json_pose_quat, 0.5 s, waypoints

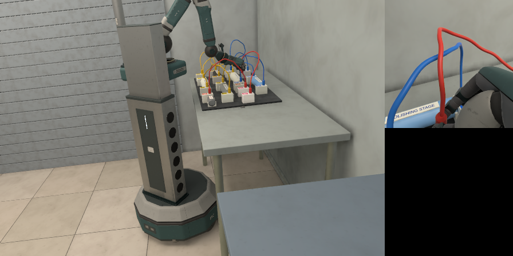R 400 -314 954, 69 1 -73, 0 -100 -1, 3, tips 16 33 124, 17 57 126, 6 45 63. Base. Camera -1233 -1172 1371, 72 57 -39, 58 -81 -10
{"arm": {"position": [0.400, -0.314, 0.954], "rotation": [0.004, -0.929, 0.000, -0.371], "gripper": 0.003, "thumb": [0.016, 0.033, 0.124], "index": [0.017, 0.057, 0.126], "middle": [0.006, 0.045, 0.063]}, "base": [0.000, 0.000, 0.000]}

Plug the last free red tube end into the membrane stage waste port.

{"arm": {"position": [0.398, -0.314, 0.920], "rotation": [-0.018, -0.920, -0.008, -0.392], "gripper": 0.000, "thumb": [0.018, 0.048, 0.119], "index": [0.019, 0.042, 0.120], "middle": [0.006, 0.046, 0.063]}}
